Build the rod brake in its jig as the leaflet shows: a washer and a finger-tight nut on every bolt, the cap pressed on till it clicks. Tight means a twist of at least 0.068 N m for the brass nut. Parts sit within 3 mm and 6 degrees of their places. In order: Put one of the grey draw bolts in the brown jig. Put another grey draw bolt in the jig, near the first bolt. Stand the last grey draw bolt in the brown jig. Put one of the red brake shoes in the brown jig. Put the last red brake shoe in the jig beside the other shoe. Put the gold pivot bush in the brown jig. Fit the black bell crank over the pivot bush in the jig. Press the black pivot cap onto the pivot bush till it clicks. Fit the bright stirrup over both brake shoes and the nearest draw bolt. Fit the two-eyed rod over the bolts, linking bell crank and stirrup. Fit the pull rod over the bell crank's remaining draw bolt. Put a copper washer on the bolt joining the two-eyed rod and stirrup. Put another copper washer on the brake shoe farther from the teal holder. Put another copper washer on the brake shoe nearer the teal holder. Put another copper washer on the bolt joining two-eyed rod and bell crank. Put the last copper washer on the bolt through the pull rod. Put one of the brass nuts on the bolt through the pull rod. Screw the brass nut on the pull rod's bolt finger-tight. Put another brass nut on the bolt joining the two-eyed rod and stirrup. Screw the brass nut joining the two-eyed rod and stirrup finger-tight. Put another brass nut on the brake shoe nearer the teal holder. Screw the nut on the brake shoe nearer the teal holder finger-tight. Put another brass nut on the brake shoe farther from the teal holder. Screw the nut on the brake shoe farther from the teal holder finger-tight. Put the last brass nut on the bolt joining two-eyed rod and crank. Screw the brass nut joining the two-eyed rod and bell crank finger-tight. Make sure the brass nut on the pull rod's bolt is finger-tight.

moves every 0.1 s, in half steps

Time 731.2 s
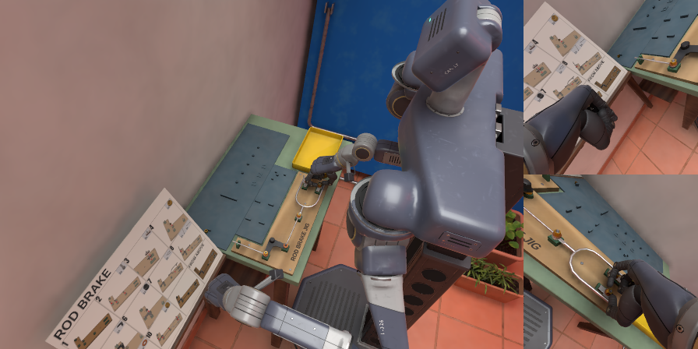C550 R549746445500600500404500529002t509534606i527558608m507544572r490541564l479541557e646693411 L477735339500600500566500425000t521456580i518453624m506456574r490460566l478461560e560691283

Rt499504500i501495499
Rt504506499i497493498
Rt505507498i495493497
Rt504504499i496495498
Rt504503499
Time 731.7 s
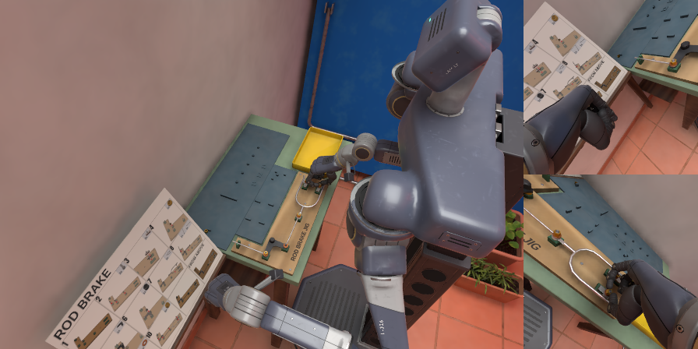C550 R548746445500600500404500529000t511537606i525554608m507544572r490541564l479541557e646693411 L476735339500600500566500425000t521456580i518453624m506456574r490460566l478461560e560691283

Ri497496498
Rt505503498
Rt506503498i497496497
Rt506504497i497496497
Rt506504497i497496497
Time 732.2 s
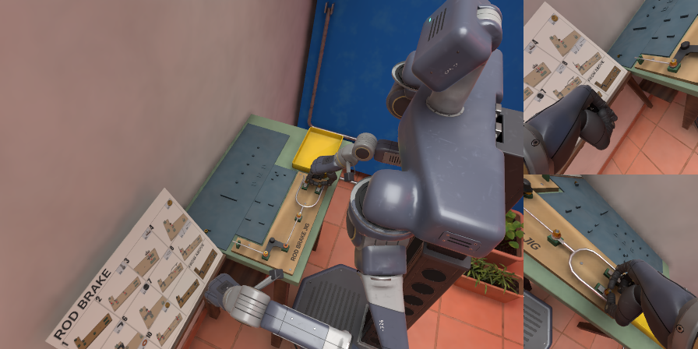C550 R549746445500600500404500529000t515536606i521555608m507544572r490541564l479541557e646693411 L476735339500600500566500425000t521456580i518453624m506456574r490460566l478461560e560691283

hold
hold
Rt502499500i499502500
Rt502498500i499505500
Rt501497500
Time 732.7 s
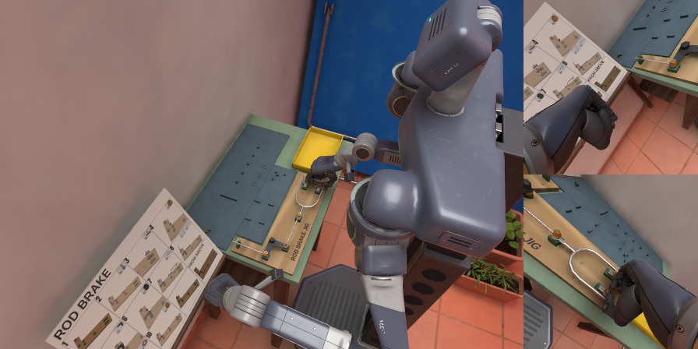C550 R549746445500600500404500528002t518534606i518557608m507544572r490541564l479541557e646693411 L477735339500600500566500425000t521456580i518453624m506456574r490460566l478461560e560691283

Rt498498500i503503500
Rt493500500i507500500
Rt490502500i509497500
Ri506496500
Rt497503500i502495499
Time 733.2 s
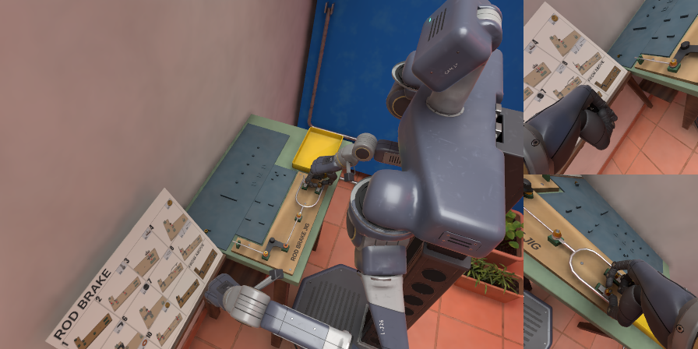C550 R549746445500600500404500529002t509534606i527557608m507544572r490541564l479541557e646693411 L477735339500600500566500425000t521456580i518453624m506456574r490460566l478461560e560691283

Rt502505499i498494498
Rt505507499i496493498
Rt505505499
Ri497496498
Rt504503498i496496497
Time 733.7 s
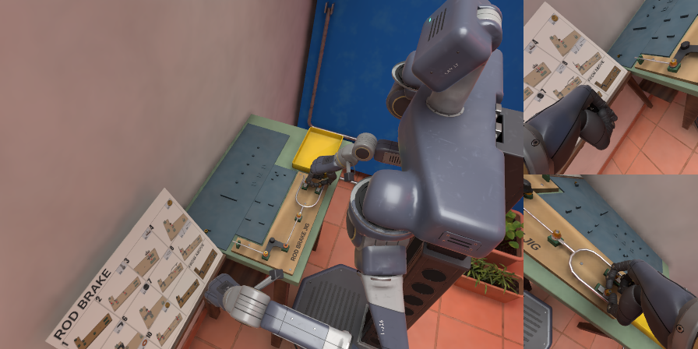C550 R548746445500600500404500529000t511537606i525554608m507544572r490541564l479541557e646693411 L476735339500600500566500425000t521456580i518453624m506456574r490460566l478461560e560691283

Rt505503498
Rt505503498i496496497
Rt506504498i497496497
Ri497496497
Rt505504497
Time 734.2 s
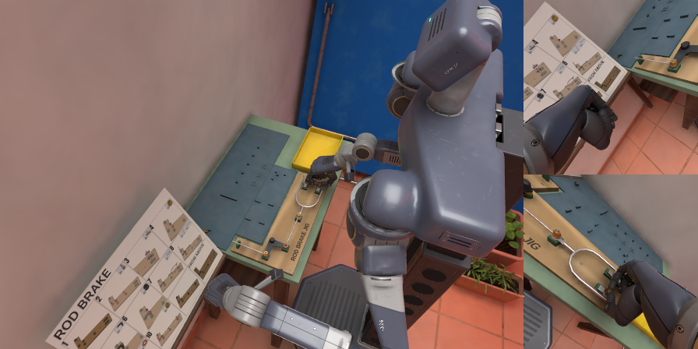C550 R549746445500600500404500529000t516536606i519556608m507544572r490541564l479541557e646693411 L477735339500600500566500425000t521456580i518453624m506456574r490460566l478461560e560691283

hold
Rt502499500i500501500
Rt502498500i500504500
Rt502497500i500505500
Rt499498500i501504500
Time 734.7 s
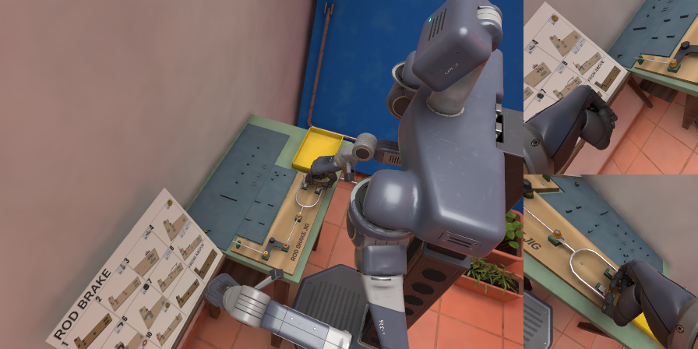C550 R549746445500600500404500528004t519533606i519559608m507544572r490541564l479541557e646693411 L477735339500600500566500425000t521456580i518453624m506456574r490460566l478461560e560691283

Rt494499500i504501500
Rt491501500i508498500
Rt491502500i508496500
Rt495503500i505496499
Rt500505500i500494499
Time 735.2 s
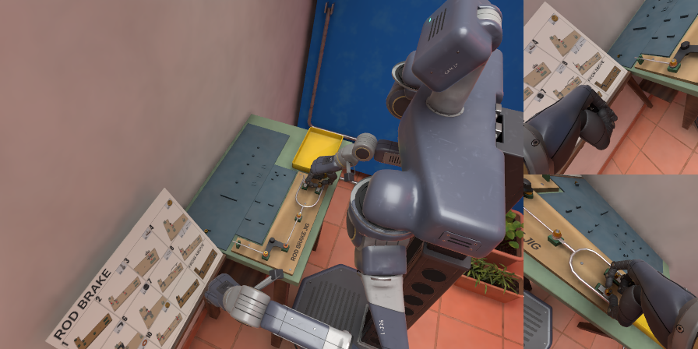C550 R549746445500600500404500529001t508535606i528556608m507544572r490541564l479541557e646693411 L477735339500600500566500425000t521456580i518453624m506456574r490460566l478461560e560691283

Rt504507499i496493498
Rt505507498i496493498
Rt504504499i496496498
hold
Rt505503498
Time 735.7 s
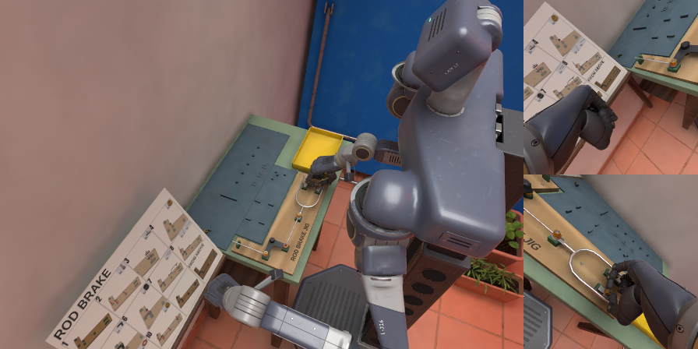C550 R549746445500600500404500529000t511537607i524555608m507544572r490541564l479541557e646693411 L476735339500600500566500425000t521456580i518453624m506456574r490460566l478461560e560691283

Rt506503498i497496497
Ri497496497
Rt506504497i496496497
Rt505504497
Rt505504497
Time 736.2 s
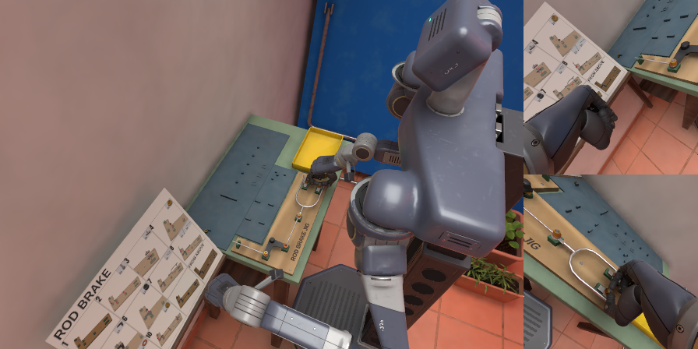C550 R549746445500600500404500529000t516535606i519555608m507544572r490541564l479541557e646693411 L477735339500600500566500425000t521456580i518453624m506456574r490460566l478461560e560691283

Rt504505498i500496498
Rt502499500i499503500
Rt502497500i499505500
Rt500497500i500505500
Rt496499500i503503500
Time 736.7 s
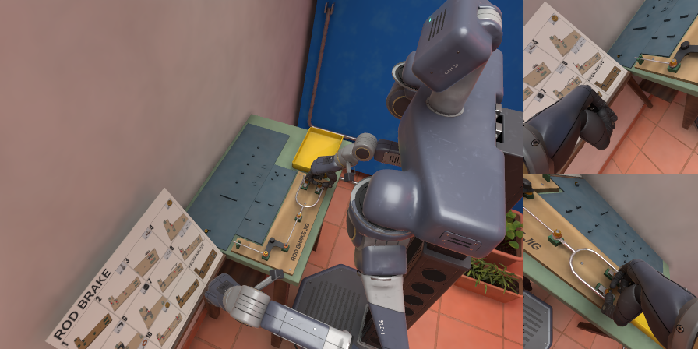C550 R549746445500600500404500528005t518532606i518560608m507544572r490541564l479541557e646693411 L477735339500600500566500425000t521456580i518453624m506456574r490460566l478461560e560691283

Rt492501500i507499500
Rt490502500i509497500
Rt493502500i506496500
Rt498504500i502495499
Rt503506499i497493498
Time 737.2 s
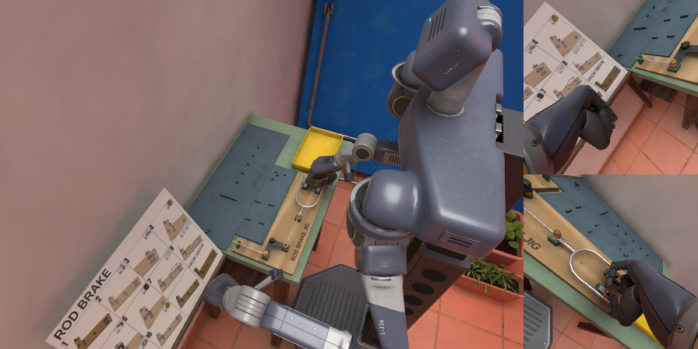C550 R549746445500600500404500529000t509536606i527555608m507544572r490541564l479541557e646693411 L477735339500600500566500425000t521456580i518453624m506456574r490460566l478461560e560691283

Rt505507499i495493498
Rt505504499
hold
Rt505503498i498496497
Rt505503498i497496497
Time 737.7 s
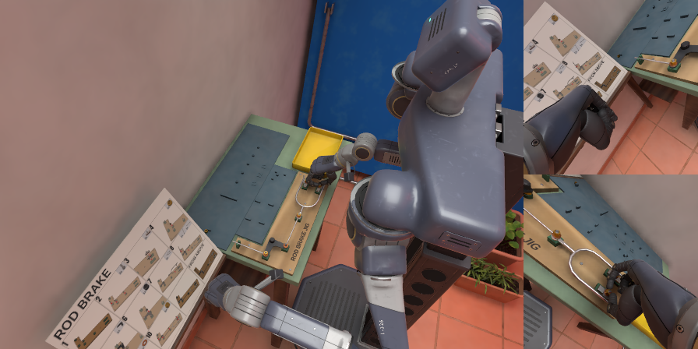C550 R548746445500600500404500529000t512537607i524554609m507544572r490541564l479541557e646693411 L476735339500600500566500425000t521456580i518453624m506456574r490460566l478461560e560691283

Rt506503498
Rt506504498i497496497
Rt506504497i498496497
Ri498496497
hold
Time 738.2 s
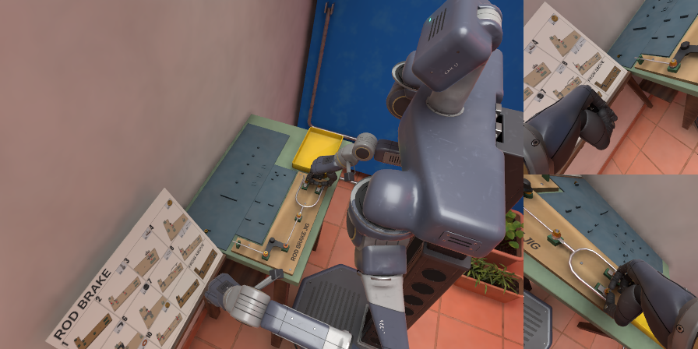C550 R549746445500600500404500529000t517535606i519555608m507544572r490541564l479541557e646693411 L477735339500600500566500425000t521456580i518453624m506456574r490460566l478461560e560691283

Rt502499500i499501500
Rt502498500i499505500
Rt502497500
Rt499498500i502504500
Rt494500500i506500500
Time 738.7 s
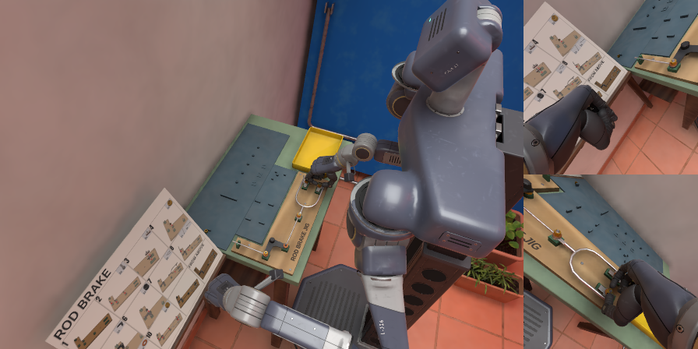C550 R549746445500600500404500529005t518532606i519560608m507544572r490541564l479541557e646693411 L476735339500600500566500425000t521456580i518453624m506456574r490460566l478461560e560691283

Rt490501500i508498500
Rt490502500i507496500
Rt495503500i503496500
Rt501505499i499494498
Rt505507499i496493498
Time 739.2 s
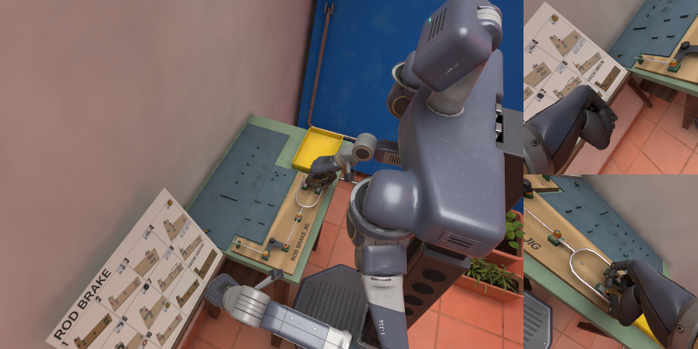C550 R549746445500600500404500529000t508536606i527555608m507544572r490541564l479541557e646693411 L477735339500600500566500425000t521456580i518453624m506456574r490460566l478461560e560691283

Rt506505499i496494498
hold
R503502501
Rt505503498i497496497
Rt505503498
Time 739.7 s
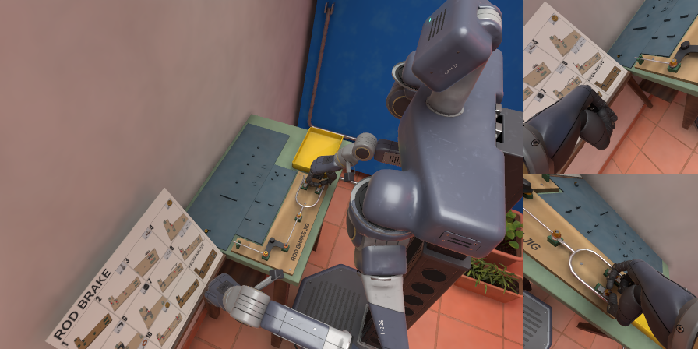C550 R548746445500600500404500529000t511537606i524554608m507544572r490541564l479541557e646693411 L476735339500600500566500425000t521456580i518453624m506456574r490460566l478461560e560691283

Rt506503498i496496497
Rt506504498i497496497
hold
Rt505504498i499496498
Rt502499500i498501500
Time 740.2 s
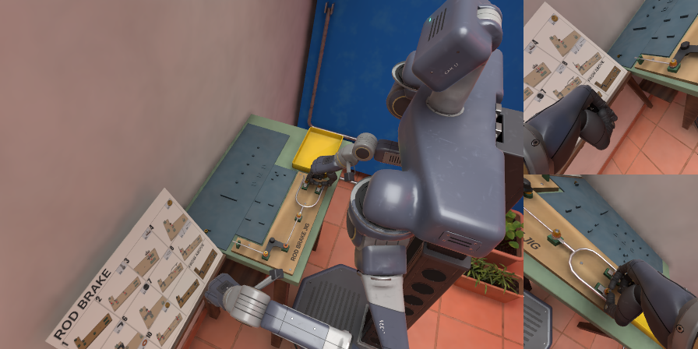C550 R549746445500600500404500529000t516535606i520555608m507544572r490541564l479541557e646693411 L477735339500600500566500425000t521456580i518453624m506456574r490460566l478461560e560691283

Rt502498500i499503500
Rt501497500i499505500
Rt500498500i502504500
Rt496499500i505502500
Rt492501500i507499500
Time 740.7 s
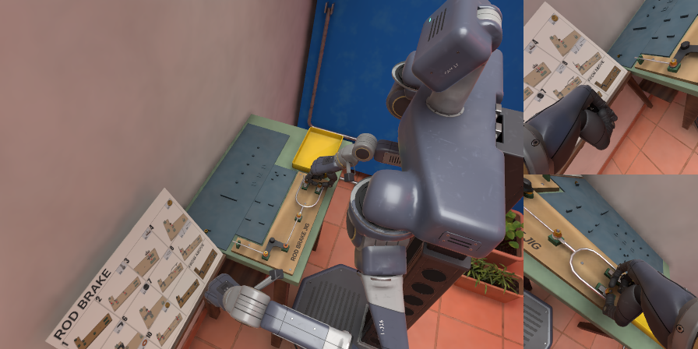C550 R549746445500600500404500529005t515533606i522560608m507544572r490541564l479541557e646693411 L476735339500600500566500425000t521456580i518453624m506456574r490460566l478461560e560691283

Rt491502500i507497500
Rt494503500i504496500
Rt499504499i500494499
Rt504506499i497493498
Rt505507498i496493497
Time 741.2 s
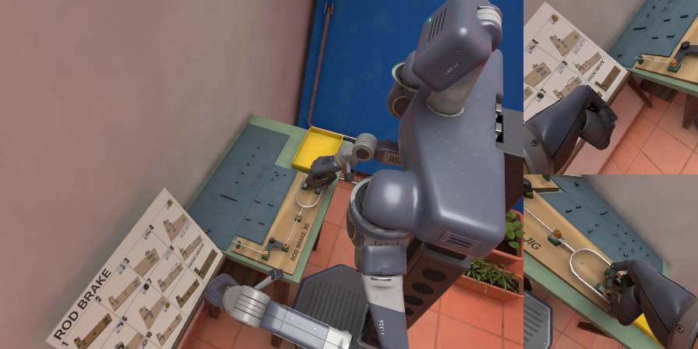C550 R549746445500600500404500529000t510538606i526554608m507544572r490541564l479541557e646693411 L476735339500600500566500425000t521456580i518453624m506456574r490460566l478461560e560691283

Rt505504499i497495498
Ri497496498
hold
hold
hold
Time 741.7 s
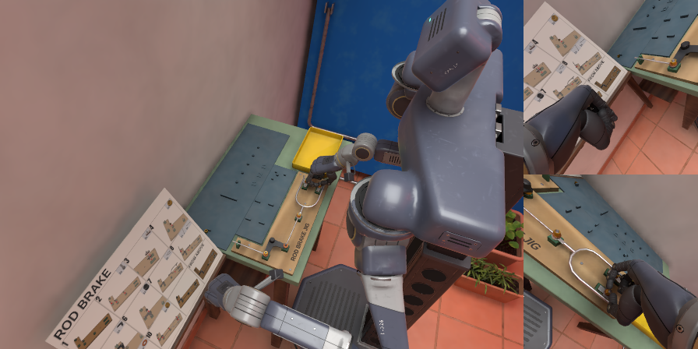C550 R549746445500600500404500529000t511537606i525554608m507544572r490541564l479541557e646693411 L476735339500600500566500425000t521456580i518453624m506456574r490460566l478461560e560691283

Rt504503498
Ri497496497
hold
hold
Rt502503499i500496498
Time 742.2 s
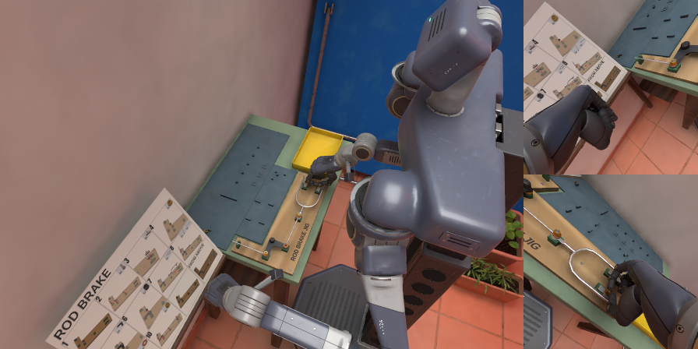C550 R549746445500600500404500529000t512536606i523555609m507544572r490541564l479541557e646693411 L476735339500600500566500425000t521456580i518453624m506456574r490460566l478461560e560691283

Rt499500499i502500498
Rt498498499i503503499
Rt498497500i501504500
Rt501497500i499504500
Rt504498500i496503500
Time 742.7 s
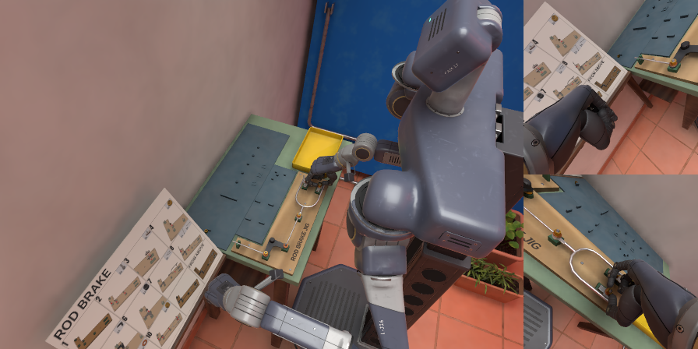C550 R549746445500600500404500529003t512533606i524559608m507544572r490541564l479541557e646693411 L477735339500600500566500425000t521456580i518453624m506456574r490460566l478461560e560691283

Rt506498500i494502500
Rt499500500i501500500
Rt499500500i500501500m500500501r500500501l500499501
Rt502499501i498502500m500499502l500499502
Ri495502500m500499502r500499501l500499502
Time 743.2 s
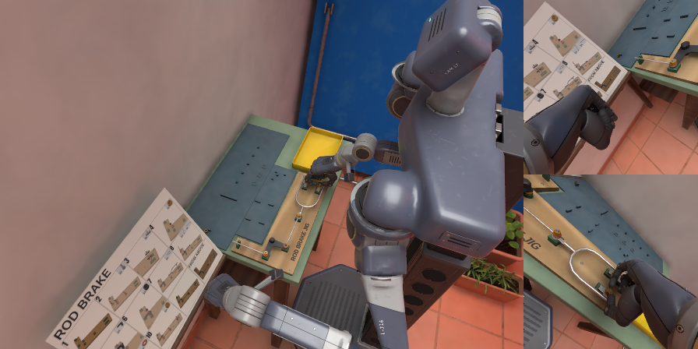C550 R549746445500600500404500529005t515532606i520561608m507544573r490541565l479540558e646693411 L477735339500600500566500425000t521456580i518453624m506456574r490460566l478461560e560691283

Rt503497501i496503500r500499501
Rt501498500
hold
hold
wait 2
R501500502500490500500
